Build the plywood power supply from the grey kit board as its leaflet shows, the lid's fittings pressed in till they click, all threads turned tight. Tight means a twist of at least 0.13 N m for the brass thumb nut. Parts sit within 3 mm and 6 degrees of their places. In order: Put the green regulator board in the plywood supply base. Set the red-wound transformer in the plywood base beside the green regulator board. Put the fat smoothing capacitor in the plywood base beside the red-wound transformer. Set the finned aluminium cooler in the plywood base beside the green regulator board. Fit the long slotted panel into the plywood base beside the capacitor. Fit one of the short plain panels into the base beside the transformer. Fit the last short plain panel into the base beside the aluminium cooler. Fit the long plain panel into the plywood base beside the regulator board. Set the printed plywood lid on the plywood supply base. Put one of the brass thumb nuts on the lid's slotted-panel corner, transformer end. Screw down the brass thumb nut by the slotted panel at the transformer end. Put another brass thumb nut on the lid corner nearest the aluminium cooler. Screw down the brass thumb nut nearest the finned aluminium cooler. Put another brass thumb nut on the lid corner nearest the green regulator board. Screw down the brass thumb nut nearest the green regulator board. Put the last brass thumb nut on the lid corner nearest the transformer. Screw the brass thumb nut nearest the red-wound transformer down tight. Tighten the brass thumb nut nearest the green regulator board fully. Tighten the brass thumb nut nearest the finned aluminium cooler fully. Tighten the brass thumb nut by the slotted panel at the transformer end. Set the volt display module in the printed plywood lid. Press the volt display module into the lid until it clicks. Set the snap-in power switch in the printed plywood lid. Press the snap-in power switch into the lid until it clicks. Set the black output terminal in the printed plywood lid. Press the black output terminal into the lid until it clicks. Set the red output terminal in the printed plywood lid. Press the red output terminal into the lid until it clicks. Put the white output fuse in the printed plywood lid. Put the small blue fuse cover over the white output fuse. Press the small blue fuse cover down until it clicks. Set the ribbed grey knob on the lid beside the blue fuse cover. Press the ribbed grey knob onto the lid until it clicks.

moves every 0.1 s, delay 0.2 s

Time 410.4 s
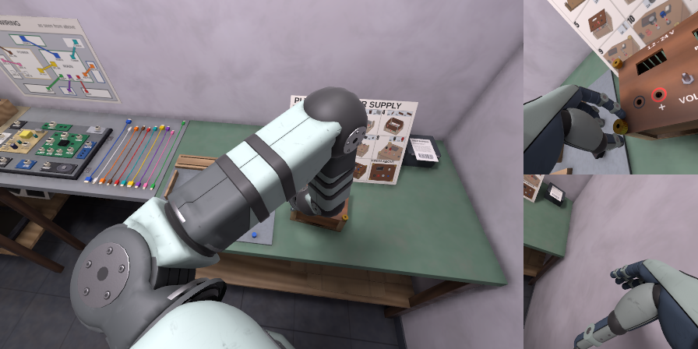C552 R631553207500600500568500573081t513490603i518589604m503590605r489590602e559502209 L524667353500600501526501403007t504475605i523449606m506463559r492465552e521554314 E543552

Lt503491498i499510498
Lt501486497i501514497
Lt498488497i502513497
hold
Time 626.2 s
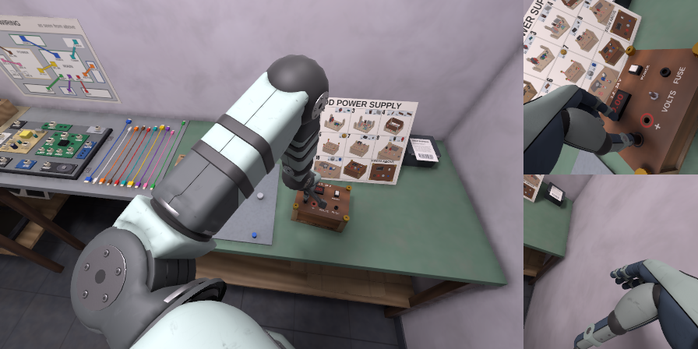C552 R631554207500600500568500573081t513490603i518589604m503590605r489590602e559502209 L536663361500600499442499419017t515483606i513444605m505463562r492466555e509549323 E543552

L447492496500500500500t498493498
L439498496
L438501497t499496499
L438501497
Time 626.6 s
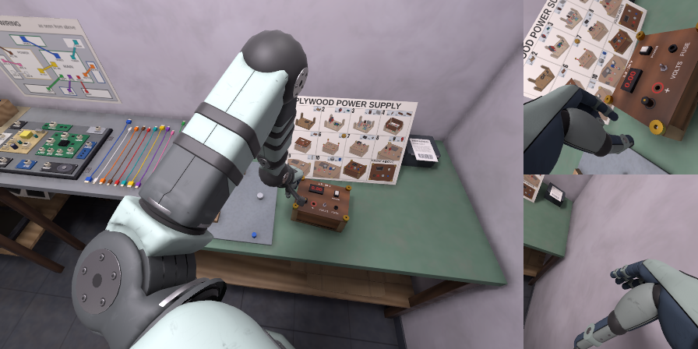C552 R630553207500600501568500573081t513490603i518589604m503590605r489590602e559502209 L519659360500600500442500418015t513481605i513444605m505463562r492466555e502543327 E543552

L440500496
L439500495
L438500495
L436500495
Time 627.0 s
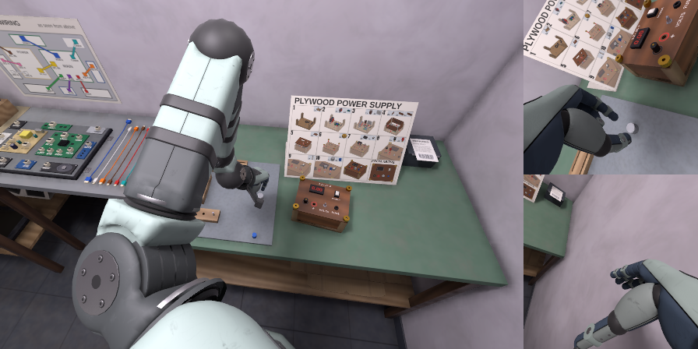C552 R631553207500600500568500573081t513490603i518589604m503590605r489590602e559502208 L494659358500600500442500418012t512478605i513444605m505463562r492466555e484543334 E543552

L437500495
L438501496500501499500
L438501496
L441500495
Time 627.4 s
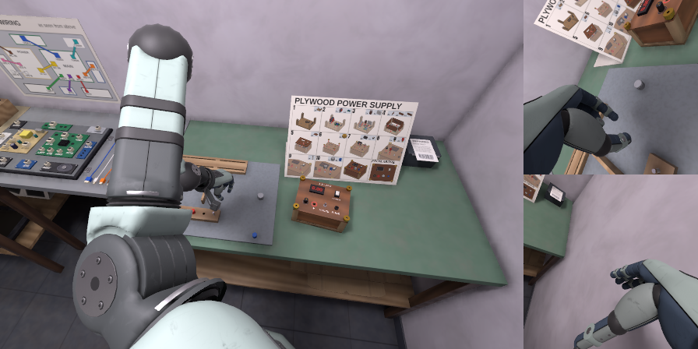C552 R631553207500600500568500573081t513490603i518589604m503590605r489590602e560502209 L467659356500600500442500418012t512478605i513444605m505463562r492466555e462546339 E543552

L447500495
L464500496
L480500498
L493499499
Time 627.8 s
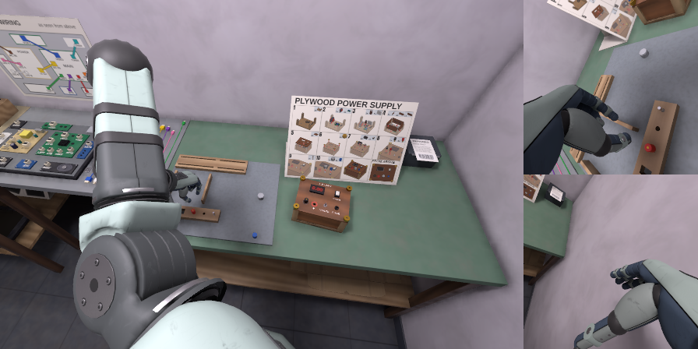C552 R631553207500600500568500573081t513490603i518589604m503590605r489590602e560503209 L444660354500600499442500419012t512478605i513444605m505463562r492466555e445551338 E543552

hold
hold
hold
hold
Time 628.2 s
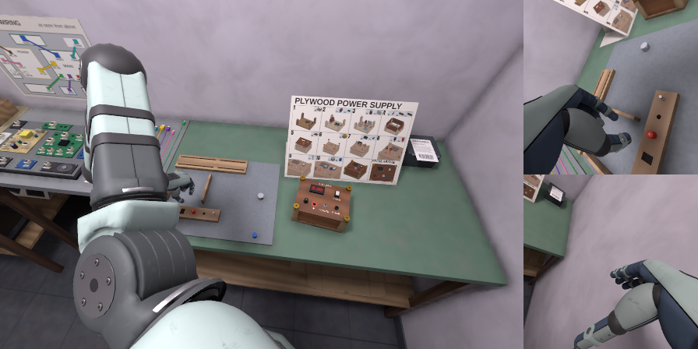C552 R631553207500600500568500573081t513490603i518589604m503590605r489590602e560503209 L440660353500600500442500419012t512478605i513444605m505463562r492466555e442552338 E543552

hold
hold
hold
hold
L500503498
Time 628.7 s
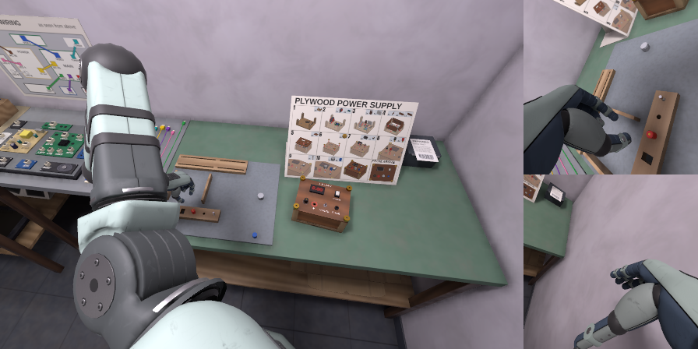C552 R631553207500600500568500573081t513490603i518589604m503590605r489590602e560503209 L441660353500600500442500419012t512478605i513444605m505463562r492466555e442552338 E543552

L500509498
L500518498
L500525499
L500529499501500500500
L499530499
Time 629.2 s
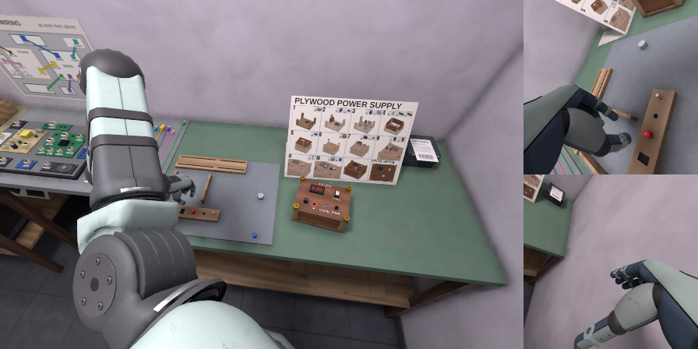C552 R631553207500600500568500573081t513490603i518589604m503590605r489590602e560503209 L441664353500600499442500419012t512478605i513444605m505463562r492466555e440555338 E543552

L499527499
L500521499
L501514499
L501508499
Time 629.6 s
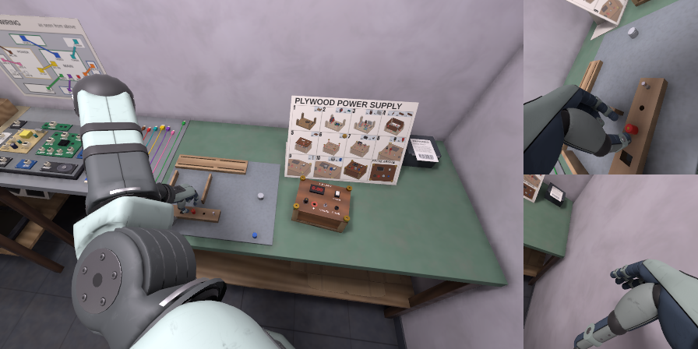C552 R631553207500600500568500573081t513490603i518589604m503590605r489590602e560503209 L441676353500600500442500419012t512478605i513444605m505463562r492466555e432565337 E543552

hold
hold
hold
hold
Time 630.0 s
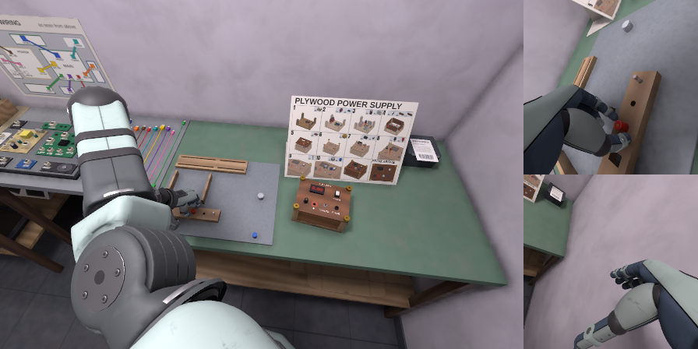C552 R631553207500600500568500573081t513490603i518589604m503590605r489590602e560503209 L441681353500600500441500419012t512478605i513444605m505463562r492466555e429568336 E543552

Lt500498500i500502500
Lt500495500i500505500
Li500505500
Lt500495500i500506500
Lt500495500i500506500
Lt500495500i501506500
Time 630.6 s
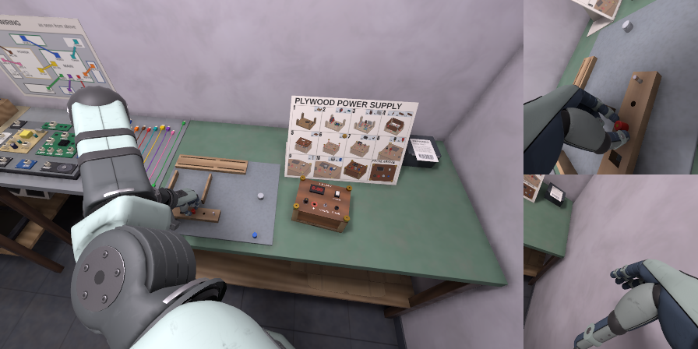C552 R631553207500600500568500573081t513490603i518589604m503590605r489590602e560503209 L441681353500600500441500419006t513474605i513448606m505463562r492466555e429568336 E543552

Lt500498499i500503499
Lt501492497i502508497m500500499r500500499
Lt501487495i502513494m500500497r500500497
Lt502485495i503514494
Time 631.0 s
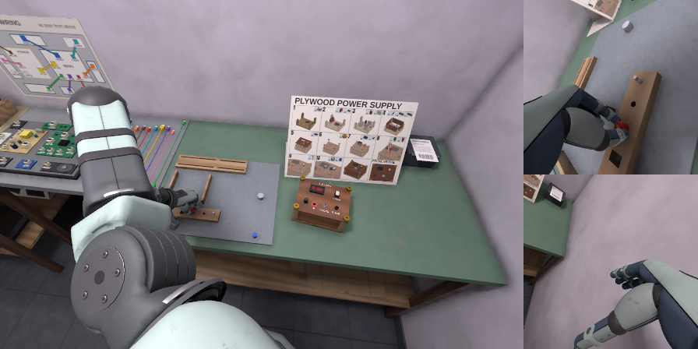C552 R631553207500600500568500573081t513490603i518589604m503590605r489590602e560503209 L441681353500600500441500419003t512472605i513450606m505463562r492466555e429568336 E543552

Lm500500497
L500498498m500500497r500500498
L500495498r500500498
L500487498i501514495m500500497r500500498
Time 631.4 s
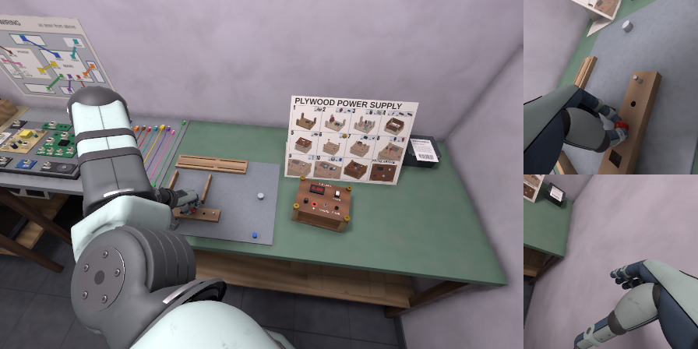C552 R631553207500600500568500573081t513490603i518589604m503590605r489590602e560503209 L441681353500600500441500419001t513471604i515452605m505463559r492466552e429568336 E543552

L500478498
L501464499m500500497r500500498
L503453499
L515456499
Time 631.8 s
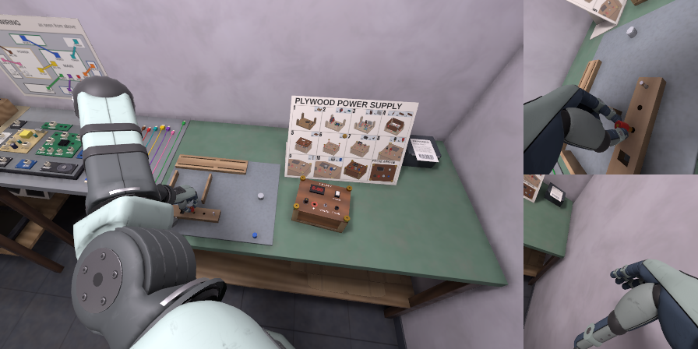C552 R631553207500600500568500573081t513490603i518589604m503590605r489590602e560503209 L441674353500600500441500419001t513471604i515452606m505463556r492466550e433564337 E543552

L529467499t503486495m500499498r500499499
L545481499
L556493498
L562499498r500499499
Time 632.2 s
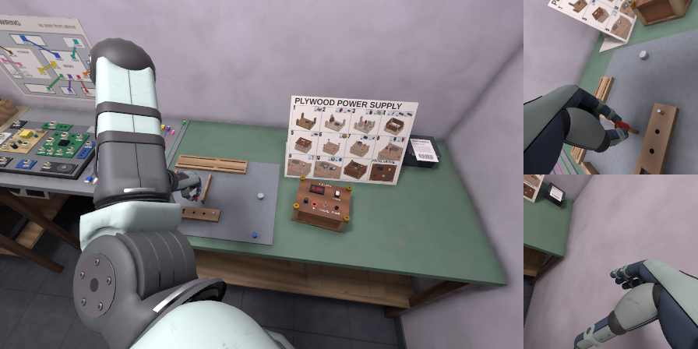C552 R631553207500600500568500573081t513490603i518589604m503590605r489590602e560503209 L449658354500600500442500419001t513471604i515452606m505463554r492466549e446551339 E543552

L562500499
L559500498
L558500498
L559500498r499499499
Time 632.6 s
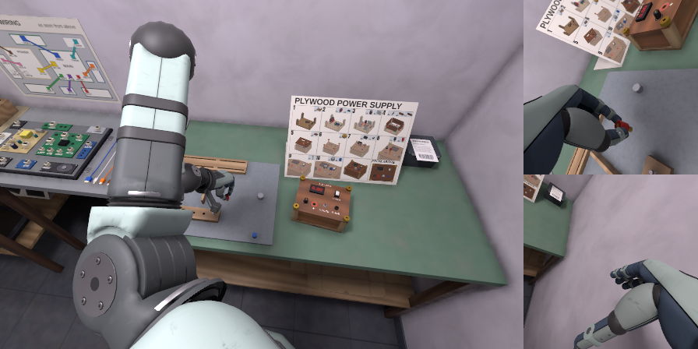C552 R631553207500600500568500573081t513490603i518589604m503590605r489590602e560503209 L475657354500600500442500419002t513471604i515451606m505462553r492465548e463545339 E543552

L561499499
L562499499
L562500500
L561500500
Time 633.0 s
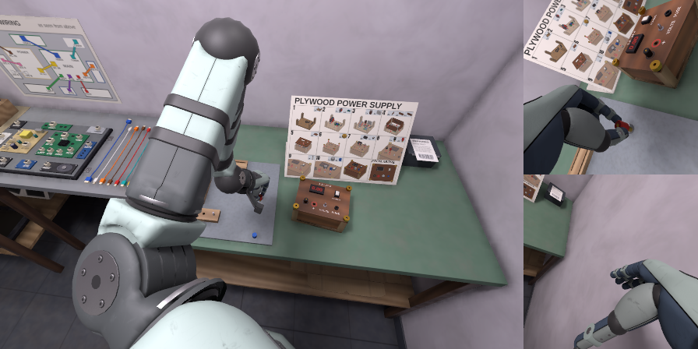C552 R631553207500600500568500573081t513490603i518589604m503590605r489590602e559502209 L500658354500600500441500419002t513471604i515451606m505462553r491464547e487542334 E543552

L560499500500499500500
L558499499
L552499499
L536500500
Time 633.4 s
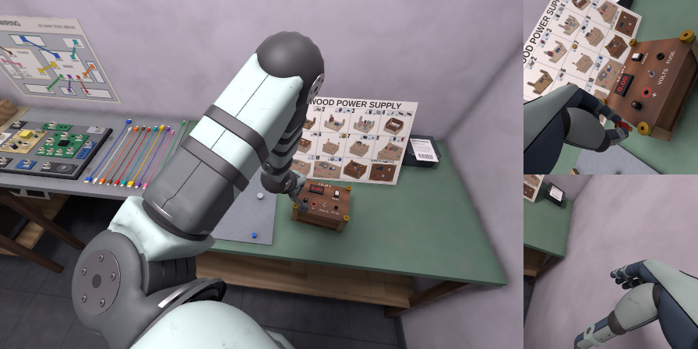C552 R631554207500600500568500573081t513490603i518589604m503590605r489590602e559502209 L527658355500600500442500419002t513471604i515451606m505462553r491464547e506541322 E543552

L518500500
L506499501
hold
hold
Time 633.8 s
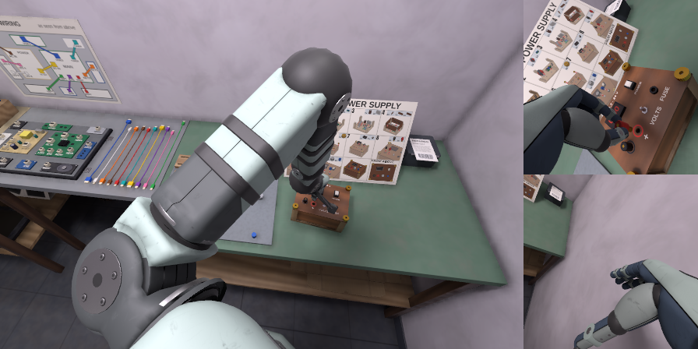C552 R631554207500600500568500573081t513490603i518589604m503590605r489590602e559502209 L540658355500600500442500419002t513471604i515451606m505462553r491464547e513543316 E543552

Lt504486495
hold
hold
L498500500
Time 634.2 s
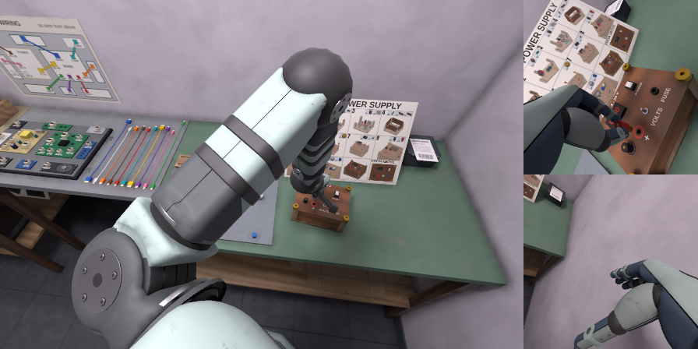C552 R631553207500600500568500573081t513490603i518589604m503590605r489590602e559502209 L540658355500600500442500419002t514471604i515451606m505462553r491464547e514543316 E543552

hold
Lt500486495
hold
hold
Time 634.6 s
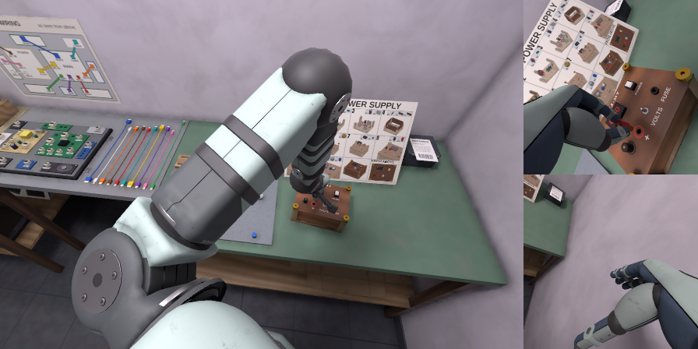C552 R631554207500600500568500573081t513490603i518589604m503590605r489590602e559502209 L540658355500600500442500419002t516471604i515451606m505462553r491464547e514543316 E543552

L498501501501500500500
L498503501502500499500
L498509501503499498500
L498514502503499498500
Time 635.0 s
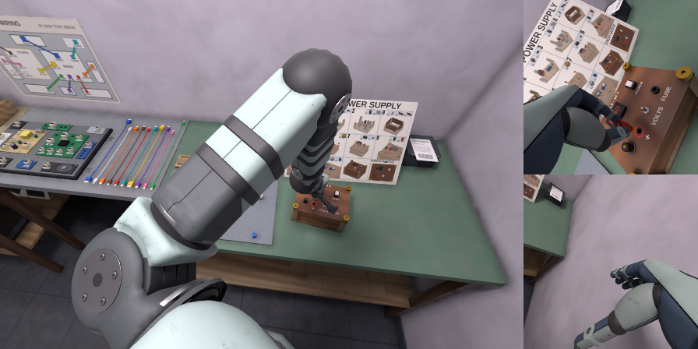C552 R631554207500600500568500573081t513490603i518589604m503590605r489590602e559502209 L540658356500600501442501419001t515471604i515451606m505462553r491464547e514544316 E543552

L498513502
L498508501501500499500
hold
hold
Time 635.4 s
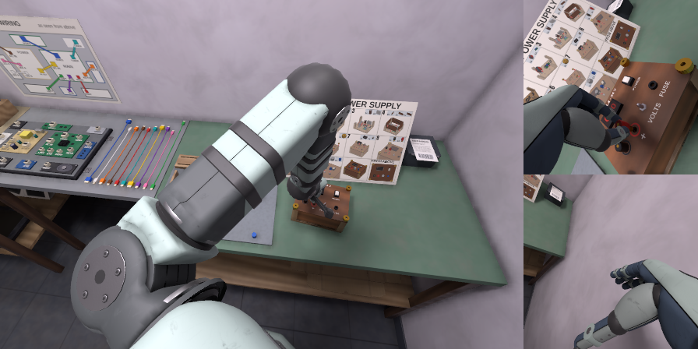C552 R631554207500600500568500573081t513490603i518589604m503590605r489590602e559502209 L540663356502600504443505418001t515471604i515451606m505462553r491464547e515549318 E543552

hold
L499499499
hold
hold
L499499499
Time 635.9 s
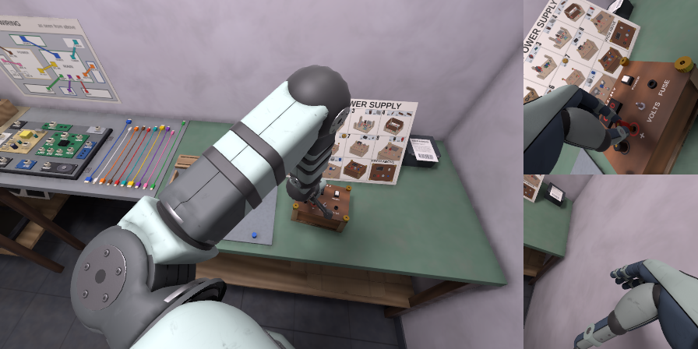C552 R631554207500600500568500573081t513490603i518589604m503590605r489590602e559502209 L540663356503600505443505418001t515471604i515451606m505462553r491464547e515549318 E543552

Lt499487496i501515494
hold
hold
hold
L500500500
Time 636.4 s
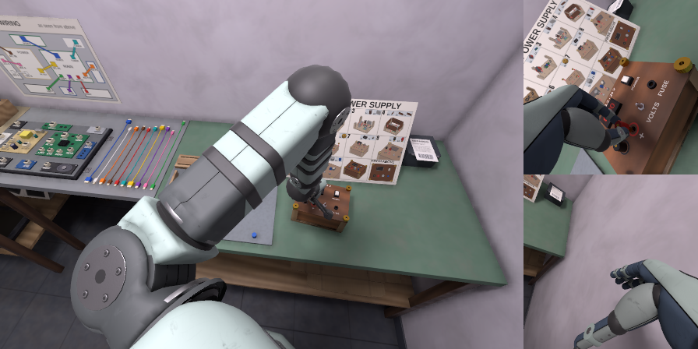C552 R631554207500600500568500573081t513490603i518589604m503590605r489590602e559502209 L540663356503600505443505418002t514471604i513452606m505462553r491464547e515549318 E543552

L500501500499500500500
L499503500
L498504500
L499505500
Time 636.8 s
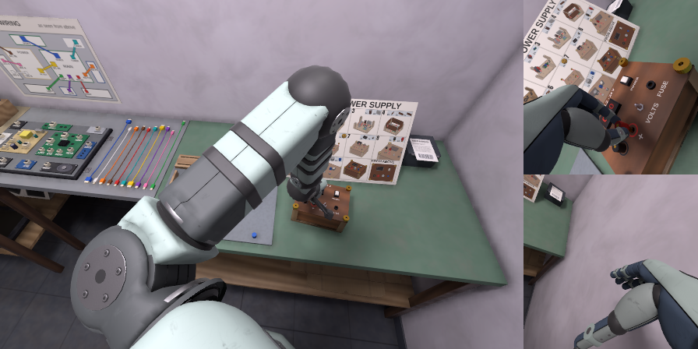C552 R631554207500600500568500573081t513490603i518589604m503590605r489590602e559502209 L540664356503600504443505418002t514471605i513452606m505462553r491464547e515549318 E543552

L499506500
L499505499
L499503500
L499501500
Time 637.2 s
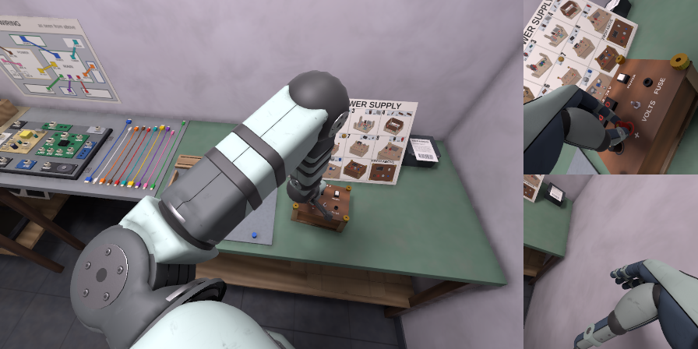C552 R631554207500600500568500573081t513490603i518589604m503590605r489590602e559502209 L540666356503600504443505418002t514471605i513452605m505462553r491464547e516551319 E543552

L498500500
hold
hold
Lt500493498i501507498
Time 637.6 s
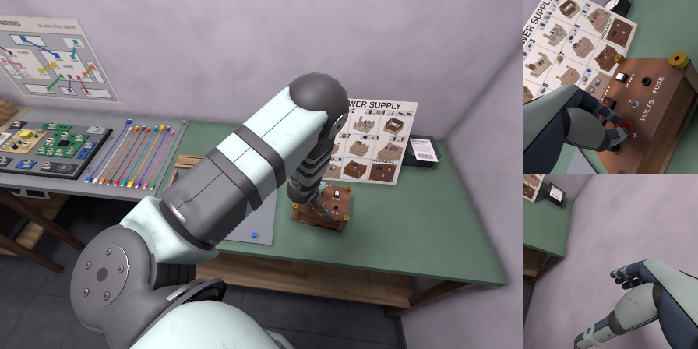C552 R631554207500600500568500573081t513490603i518589604m503590605r489590602e559502209 L540667356503600504443505418002t514471605i513452605m505462553r491464547e516552319 E543552

Lt499500500i500501500
Lt500501500i500499500
Lt500501500
Lt500501500i500499500
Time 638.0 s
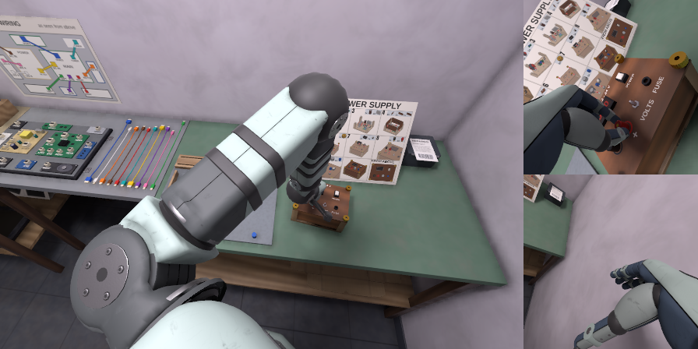C552 R631554207500600500568500573081t513490603i518589604m503590605r489590602e559502209 L540667356503600504443505418003t514472605i513450606m505462553r491464547e516552319 E543552

Lt500501500
Lt500505500i499495500
Li499494499m500500503r500501504
Lt499503500i499496500m500500504
